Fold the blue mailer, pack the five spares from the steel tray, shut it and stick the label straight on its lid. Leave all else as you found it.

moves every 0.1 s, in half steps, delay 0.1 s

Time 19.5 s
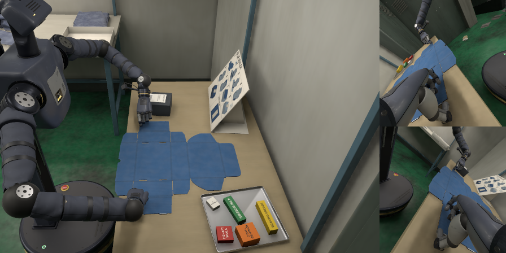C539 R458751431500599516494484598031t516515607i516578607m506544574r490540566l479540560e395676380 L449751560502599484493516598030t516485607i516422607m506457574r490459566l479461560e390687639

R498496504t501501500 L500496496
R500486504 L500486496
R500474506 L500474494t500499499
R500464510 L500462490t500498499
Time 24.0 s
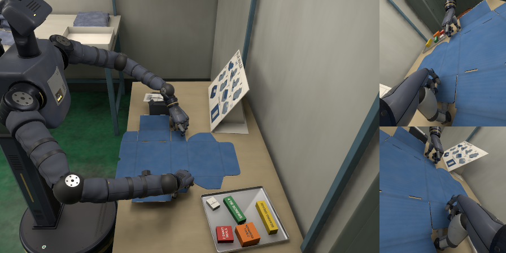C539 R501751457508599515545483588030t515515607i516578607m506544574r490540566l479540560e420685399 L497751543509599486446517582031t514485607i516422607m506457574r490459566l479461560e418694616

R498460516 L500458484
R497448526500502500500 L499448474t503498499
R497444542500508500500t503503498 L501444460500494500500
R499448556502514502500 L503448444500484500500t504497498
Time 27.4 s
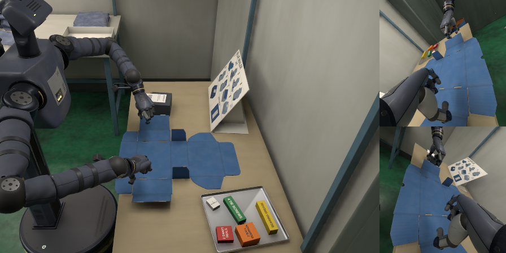C539 R457733455508598516540483590029t516516607i516578607m506544574r490540566l479540560e391666377 L453732540510598485451518585029t516484607i516422607m506457574r490459566l479461560e400682636

R442570479500482502500 L440570515500518502500
R464558487500488502500 L462556509500512502500
R482532494 L482532506
R494510498 L492512502
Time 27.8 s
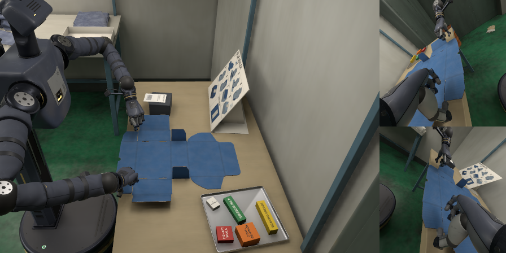C539 R446746451505599516529483594029t516516607i516578607m506544574r490540566l479540560e385667375 L441745542507599484461517591029t516484607i516422607m506457574r490459566l479461560e392683640

hold
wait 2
R500500500
L502498498
hold
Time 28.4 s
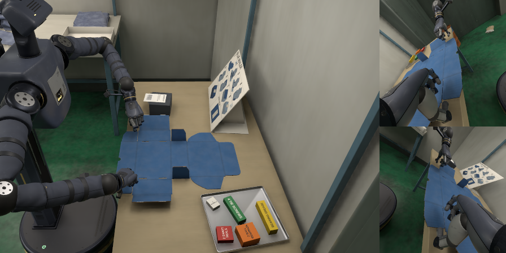C539 R446746451505599516529483594029t516516607i516578607m506544574r490540566l479540560e385667375 L441746543507599484461517591029t516484607i516422607m506457574r490459566l479461560e392683640

hold
hold
R508518502500498500500 L502518498
R514536504e526516509 L506536496500498500500
R510536508e524514509 L506536494e508516490
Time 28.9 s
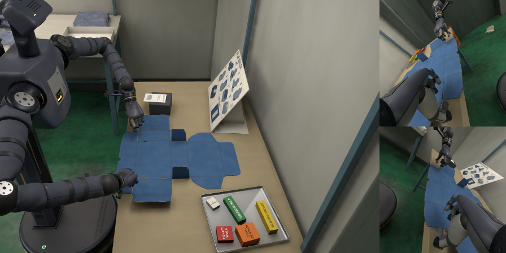C539 R446747451505599516528483594029t516516607i516578607m506544574r490540566l479540560e386668375 L441747542507599484461517591029t516484607i516422607m506457574r490459566l479461560e392684639

R506520510 L502522490e510508492
R498508516 L500508486
R496506518t500499500 L500504482
R498506514t500499500 Lt501501500
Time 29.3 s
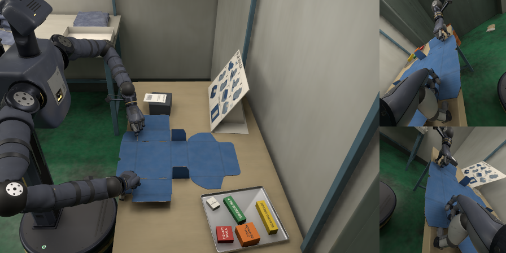C539 R448752453505599516528483595029t516517607i516578607m506544574r490540566l479540560e390670377 L442752540507599484460517590029t515483607i516422607m506457574r490459566l479461560e394686637

R500504508 L500502494
R500496506 L500494494
R500486506t501501500 L500484494t502499499
R500470510 L500468490t502498499
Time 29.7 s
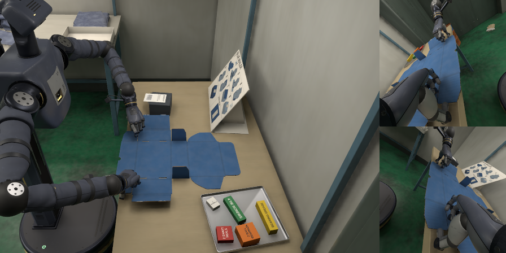C539 R448751454505599516528484595031t515514607i516578607m506544574r490540566l479540560e390670377 L442751539507599485460516590031t515486608i516422607m506457574r490459566l479461560e395687637

R498458516t501502499 L498456486
R495448528502502500500t502503498 L501448474498496500500t502497499
R497448542502508500500t502504498 L503448460498492500500
R499456554502518500500 L505454448498482500500
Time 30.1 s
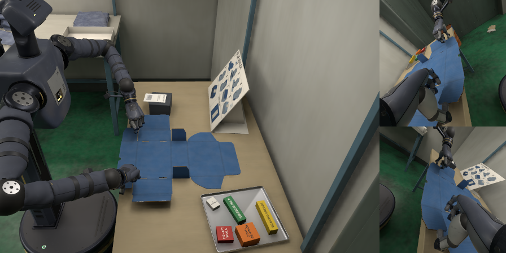C539 R448743456505599516528483594032t514514608i516578607m506544574r490540566l479540560e389668376 L443743537507599485459516590031t515486608i516422607m506457574r490459566l479461560e396685637

R499468560502528502500t503505498 L507466440498472500500t503496498
R499486562502534502500 L509486442498466500500
R501502558502534500500t503502499 L511502448498464500500
R503510552502536500500e522540512 L511508452500462500500
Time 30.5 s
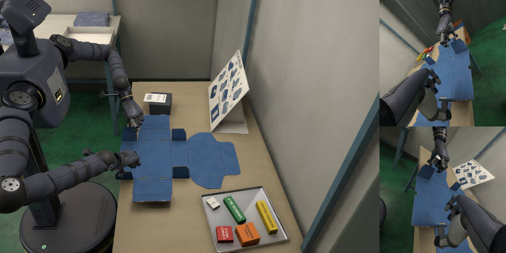C539 R448734469508599514547484587025t516521605i516578607m506544574r490540566l479540560e393668377 L444734525510599486442517580026t516480605i516422607m506457574r490459566l479461560e404695627

R503522548502542500500t502496501e520566520 L511520450500458500500t501503501
R505532546502546500500t501494502e521580529 L513532450500454500500t501505501
R507540540504540498500t500495502 L509544460498460498500t500505501
R503548530502530496500 L505550472498470498500t499503501
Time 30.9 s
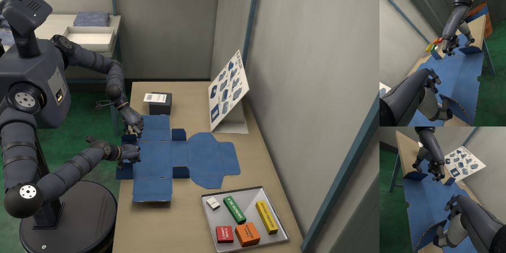C539 R448738477511599512568484572027t518518606i516578607m506544574r490540566l479540560e396679381 L446737516512599489423516562028t518482606i516422607m506457574r490459566l479461560e407707616

R500556518500516498500t499498500 L500560486500484498500
R498558508 L500560494e482520490
R500540500t499499500 L500540498t499501500
Rt499499500
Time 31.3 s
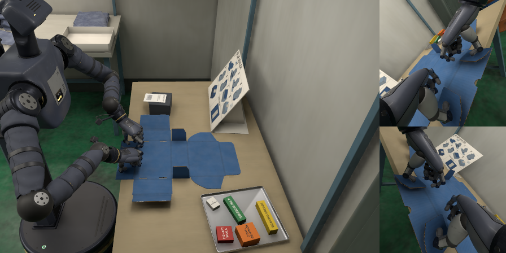C539 R449749482513599511577483562030t517515607i516578607m506544574r490540566l479540560e398690386 L447749512515598491416517551030t517485607i516422607m506457574r490459566l479461560e403715609

Lt499501500
Rt499498500
hold
hold
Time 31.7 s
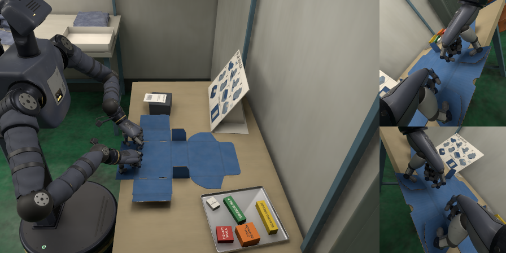C539 R448749482513599511577483562029t516516607i516578607m506544575r490540566l479540560e398690386 L447749512515598491416518551030t516484607i516422607m506457574r490459566l479461560e403715609

R502484492 L502482506
R504452486 L502452514500502500500
R505418474502490498500t500499500 L499418528500510500500
R503406460500480498500 L495406542500520500500
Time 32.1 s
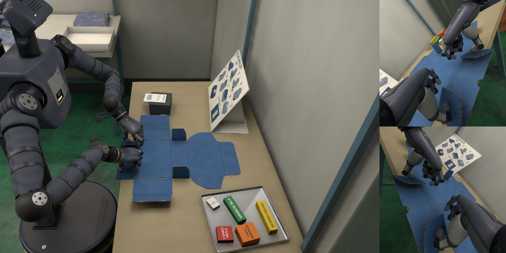C539 R449743480513599511576483563031t515515607i516578607m506544575r490540566l479540560e397688385 L447743514514599491416517552031t516485607i516422607m506457574r490459566l479461560e404714610

R509418454500472500500t501501500 L491418548500532500500t500499500e508420572
R521440458500466500500 L489440548500540500500e494414578
R539462473500464500500t500501500 L485462536500546500500
R550480491500464500500 L482480520500552502500
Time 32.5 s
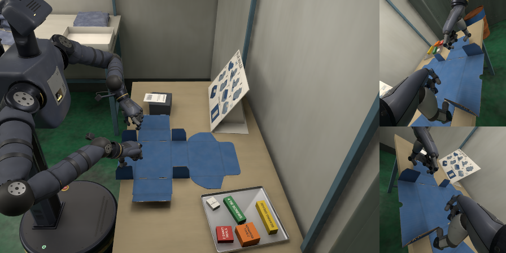C539 R452728471511599513561483577030t516516607i516578607m506544575r490540566l479540560e393671378 L445727524513598488432517571030t516484607i516422607m506457574r490459566l479461560e406698623

R552488503502466500500 L480492512498550502500
R550492505502470502500 L484496510498546502500
R538494503500476500500 L486496508498536500500
R526496503500482500500 L490496504500526500500
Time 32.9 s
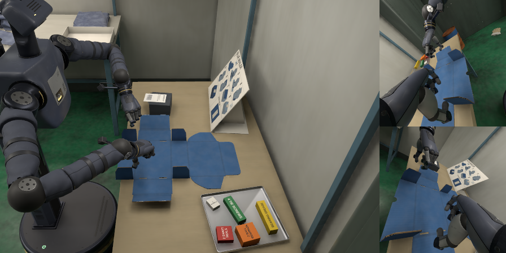C539 R463725471507598516542483589030t516516607i516578607m506544575r490540566l479540560e400670381 L441725526507598484460517590030t516484607i516422607m506457574r490459566l479461560e404687632

R512496500500490500500 L494498502500514502500
R504498500
hold
L500500500500500500500
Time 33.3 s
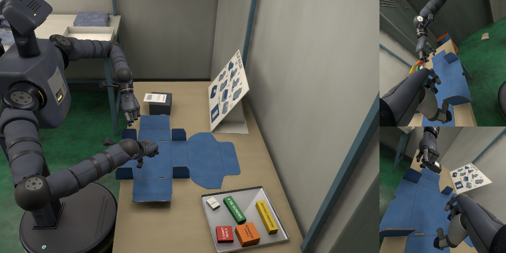C539 R465724471506599516536483592030t516516607i516578607m506544575r490540566l479540560e403671382 L440725527505598483468517593030t516484607i516422607m506457574r490459566l479461560e404685633

hold
Lt501501502i500498504m500500502
Lt502507511i500490513m499497518r499502509l500501503
Lt503516516i502480517m498483538r498493535l501503519
Lt499523512i503480511m498452545r496463552l498483542
Lt500519505i505486503m499442530r497437542l493447542
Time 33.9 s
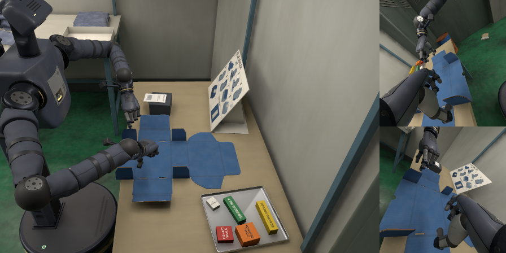C539 R465725471506599516536483592030t516516607i516578607m506544575r490540566l479540560e403671382 L440725527505598483468517593046t518492619i516409622m505453596r490462581l480463567e404685633

Lt498511500m500458510r499450519l490437520
Lt498505499i502497499m500480500r501469501l495458499
Lm500494499r501487498l500482494
Lt499501500l501493496
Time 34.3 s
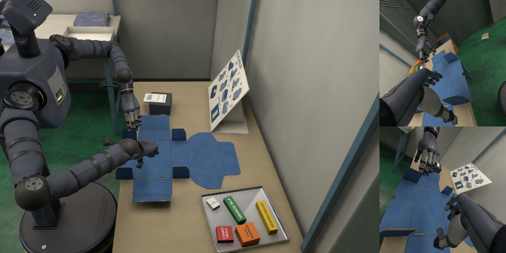C539 R465725471506599516536483592030t516516607i516578607m506544575r490540566l479540560e403671382 L440725527505598483468517593096t516512623i521395624m504395626r487397623l471401605e404685633

Lr500498499
Rt501499502i500502504m500500502r500500501
Rt502493510i500510513m499503517r500499509l500499502
Rt503484516i502520517m498516538r499507535l502496519
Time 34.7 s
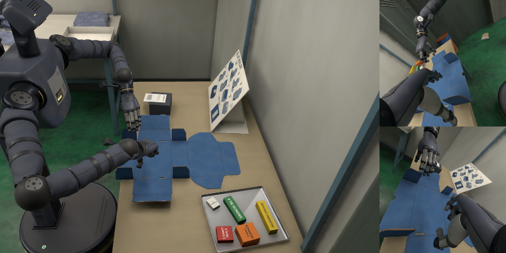C539 R465725471506599516536483592031t516515609i516580610m506543576r490540567l479539560e403671382 L440725527505598483468517593096t515513623i521394624m504394625r488393621l472399604e404685633

Rt497477512i503520511m498548545r497538553l498516543
Rt499481505i505514503m499558530r498563542l493552543
Rt498489500r499550519l491560522
Ri502503500m500520500r500524501l495545498
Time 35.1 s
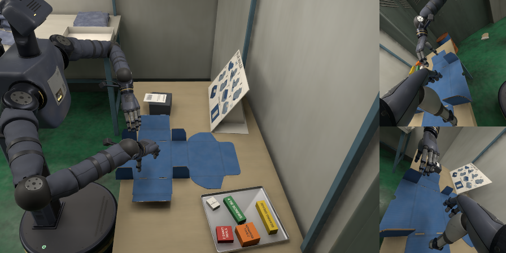C539 R465725471506599516536483592094t516491623i520604625m504595626r488587623l474572610e403671382 L440725527505598483468517593096t515512623i521394624m504394625r488393621l472399604e404685633

Rt499498500r500513498l500517495
Rl501508496
Rl500504498
R500500502t500502501i500498501m500497500r500498500l500498501 Lt500496501i500505501m500503500r500503500l500503502
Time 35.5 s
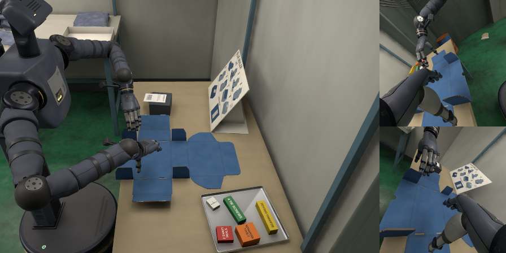C539 R465725471506599516536483592096t515488623i521604625m504606625r488606622l473601604e403671382 L440725527505598483468517593096t515512623i521394624m504394625r488393621l472399604e404685633

R502506518494498502500t500510501i500489500m500489500r500489500l500490505e524498513 L498502500502504500500t500487501i500516501m500511500r500511500l500510505
R505514542484496506500t500511501i500489500m500488500r500489500l500491504e553504531 L496502500508512500500t500485501i500516501m500512500r500512500l500510504
R512522570472494509500t500513501i500490500m500488500r500489500l500492503e589510560 L498504500512518502500i500513500m500512500r500512500l500509503
R516530592464492511500i500489500m500488500r500489500l500490502e614510591 L500504500516524504500m500511500r500511500l500504501
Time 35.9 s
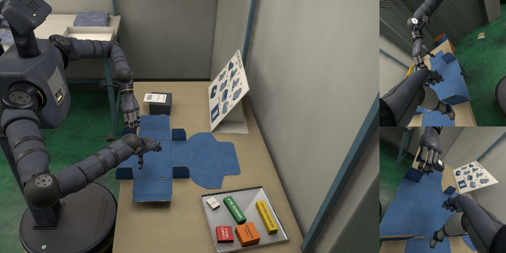C539 R466727477503600508534491593082t515497624i521593625m504595625r488596622l472593608e408672385 L439725527504599487474514595077t515500624i521410625m504405625r488405621l472409608e405684632

R518536602460490513500i500488500m500488500r500489500l500484501e619506613 L496508500518526504500m500505500r500505500
R516540598460492511500t500503498i500490500m500488500r500489500l500487500 L496510500516526502500t500497498m500504500r500504500
R508550570472494507500t500508499i500488500m500488500r500488500l500489500 L496522500512518502500t500497500i500504500m500503500
R501560536486498504500t500510500i500488500m500488500r500488500l500488500 L496536498506508502500t500498500i500500501m500502500
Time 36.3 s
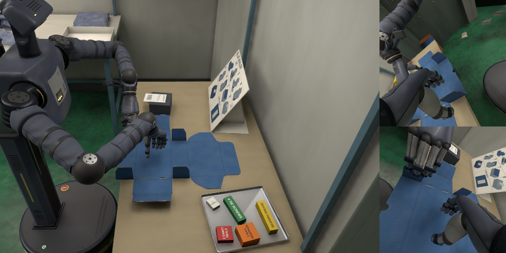C539 R469735496494598480528521594059t515506625i521579626m504580625r488581622l472576609e432674408 L439727527500600498491502600065t515494624i521415625m504413625r488413621l472412609e412683628

R500564510t500512500i500487500m500488500r500488500l500490500 L498542498t500499500i500499500
R500558500t500511500i500494500m500488500r500488500 L500536498
R500548500t500511500i500494500m500495500r500494500 L500528500
R498538500t500511500m500496500r500495500 L500522500
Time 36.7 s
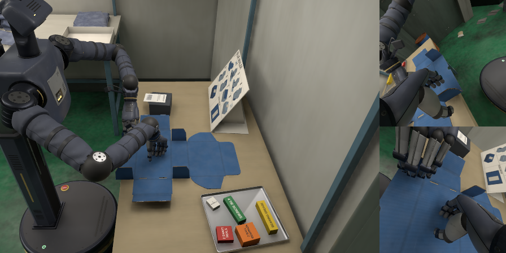C539 R469747499493597477528524593029t515520624i521563625m504564625r488566622l472565609e435679416 L438735527500600500493500600063t515492624i521415625m504415625r488414622l472412609e412686626

R496536492t500503500i500502501 L500514500
R496534486t501511497i500498500m500499500
Rt502521493i500494499m500497500
Rt502524491i500493498m500497499
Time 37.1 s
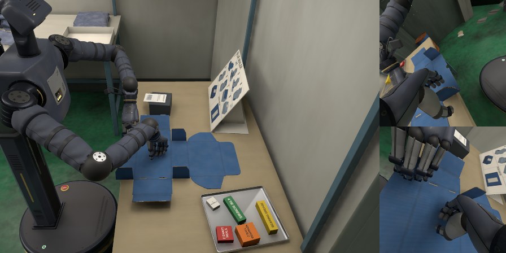C539 R470748501495598479528522594010t516531623i521555622m504558623r488562622l472565609e435681417 L438738527500600500493500600063t515492624i521415625m504415625r488414622l472412609e412687626

R494528484t501514495i500497499
R494526484496500504500t499490505i500512504m500508504
Rt499489505i501514505m500510505r499503501 L504500498
Rt499491503i501516505m499511505r499503502 L506500496
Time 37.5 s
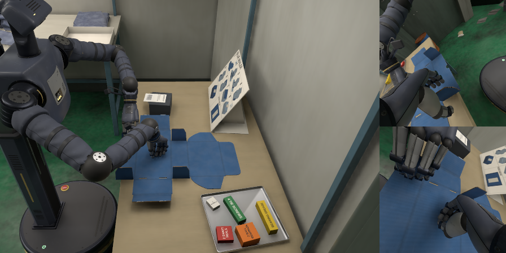C539 R470748501495598478527522594001t515537623i521552622m504555622r488561621l472565609e435681417 L438738527500600500493500600063t515492624i521415625m504415625r488414622l472412609e412687626

Ri501517505m499511505r499503501
Ri501518505m499511505r500503501
Ri501519505m499512505
R496530490i501520505m499512505
Ri501521506m499513506 Lt506489500i500512500m500511500r500499500l500499500
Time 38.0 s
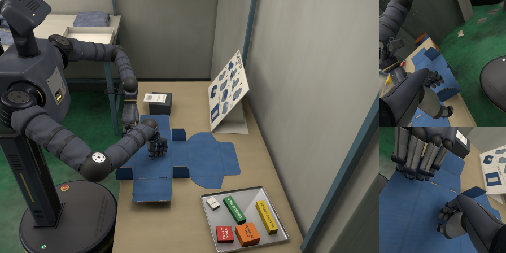C539 R469748500495597478527522594010t515531624i521555623m504558623r487563621l472565609e435681416 L438737527500600500493500600063t515492624i521415625m504415625r488414622l472412609e412687625

Ri501523505m499514506 Lt505479501i502507502
Ri501524505r500501501 L504502502t504478500i502515498m500509500
Ri501525505m499515506r500499500 Lt502479499i501515498r500499500
Ri502527505 Lt502479497i500515497
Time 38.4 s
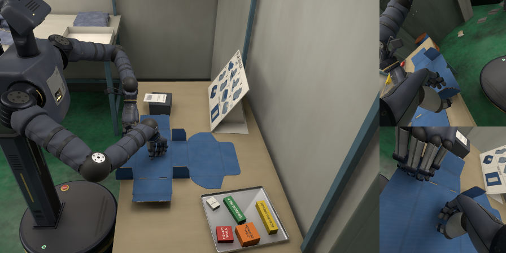C539 R469748500495597478527522594011t515531624i520556623m504559624r487564622l472565609e435681416 L438737527500600500493500600029t521471625i523429625m504426625r488413622l472411609e412687625

Ri502528505m499516506 Li499514496
Ri502529505m499516507 Lt501492498i499514495
Ri502530505m499517507 Lt500496499i498513494
Lt500494498i498513494
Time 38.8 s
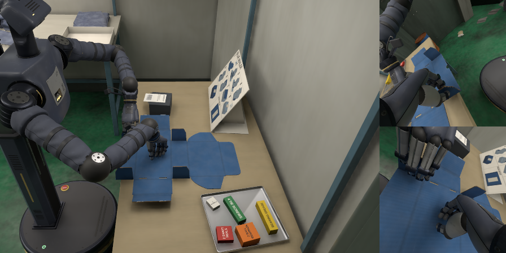C539 R469747499495597478527522594012t515531624i521557624m504560624r487563622l472565609e435681416 L438737527500600500493500600008t522457623i522443622m504426625r488413622l472411609e412687626

Ri502531504m499517506 Lt501490495i499513493
Ri502532503 Lt501488495i499513493
Ri502533503m499517506 Lt501486494
Ri502534503 L506500498500502500500t501483492
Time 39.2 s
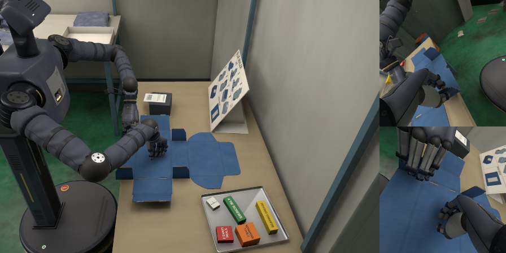C539 R469747499495597478527522594013t515531624i521557624m504561625r487563622l472565609e435681416 L438737527500600500493500600007t521458623i521445620m504426625r488413622l472411609e412687626

Ri502534503m498518506
Ri502535503 L506502500
hold
Ri503536502m498518506
R498536496i503537502m498519506 L506504504
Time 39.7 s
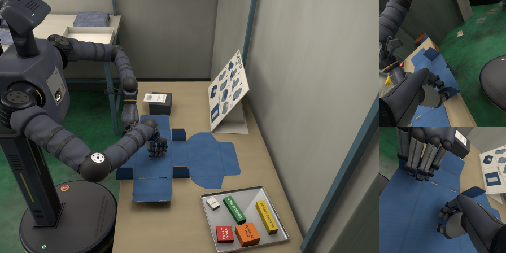C539 R469747499495597478527522594013t515531624i521558625m504561625r487563622l472565609e435681416 L438737527500600500494500600006t521457623i520445621m504426625r488413622l472411609e412687625

L508504504
L508504504
hold
hold
hold
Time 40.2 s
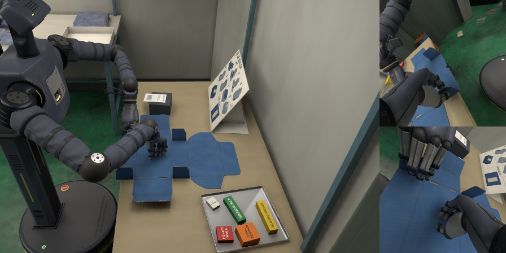C539 R469747499495597478527522594015t515531624i521560624m504562625r487563622l472565609e435680416 L438737527500600500494500600006t521457623i520445621m504426625r488413622l472411609e412687626

L526492503
L544482503
Ri502534502 L556482505
L560488505e520484488
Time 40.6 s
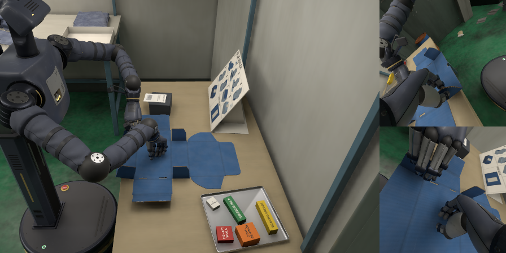C539 R469747499495598479528522594016t515531624i521562625m504563625r487563622l472565609e435680416 L442735527500600500494500600006t522457623i520445621m504426625r488413622l472411609e413686625

L564492503
L566502504
Ri502531502 L564512505
Rm499516505 L562522505
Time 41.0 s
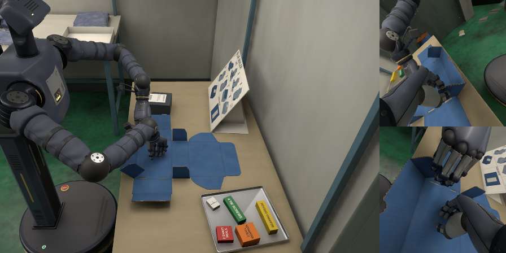C539 R469747499495598479528522594017t515531624i521563625m504564626r487563622l472565609e435680416 L453733528500600500494500600006t523457622i520444621m504426625r488413622l472411609e417684622

Ri502530502 L558530505t499497500
Rm499515505 L552538503t498494499
Ri502529502 L540538503t497489497
L528532503t496481493
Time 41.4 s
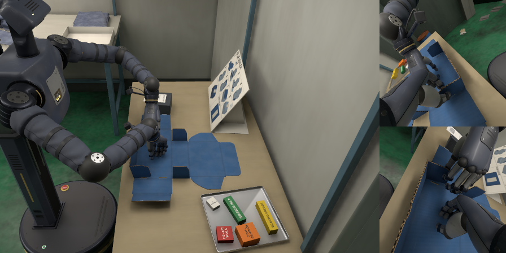C539 R470747499495598479528522594017t515531624i521563625m504564626r487563622l472565609e435680416 L463738529500600500494500600008t523460624i520447619m504426625r488413622l472411609e420686618

L518522504t497478491
Ri502528502m499514505 L510510502t499478490
L498498500
Ri502527502 L490488500
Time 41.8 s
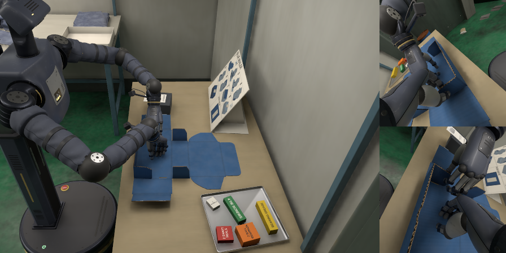C539 R470747499495598479528522594017t515531624i521562625m504563625r487563622l472565609e435680416 L465740529500600500494500600007t523457624i520445620m504426625r488413622l472411609e420687617

Ri502527503 L492490500
L500498500
Ri502526503
L506504500
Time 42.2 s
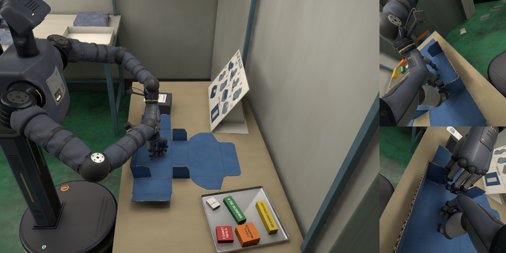C539 R470747499495598479528522594016t515531624i521562625m504563625r487563622l472565609e435680416 L462738529500600500494500600007t522457623i520445620m504426625r488413622l472411609e420686618

Ri502525503m499514505 Lt500497499i500510496
Lt500499500i500503499
Ri501524504m499514506 Lt500500499i500499500m500499500r500499500l500499500
Lt500500499i500497501m500497500r500497500l500498499
Ri501524503m499514505 Lt499501500i500496501m500496500r500496500l500497499
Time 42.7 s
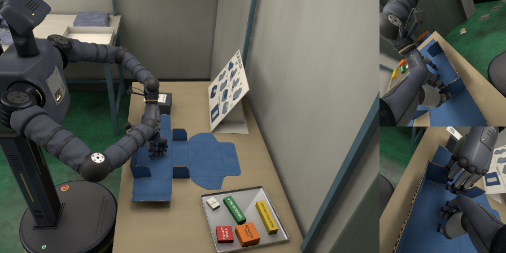C539 R470747499495598479528522594016t515531624i521562625m504563625r487563622l472565609e435680416 L462738529500600500494500600009t523460624i519445620m504426625r488412622l472410609e420686618

L506504500t499503500i500496501m500495500r500495500l500496499
Lt496520501i500484503m500491500r500491500l499490496
Rm500514505 Lt495520501i501484504m500494500r500494500l500494498
Ri502526503 Lt495516500m500499500r500499500l500499500
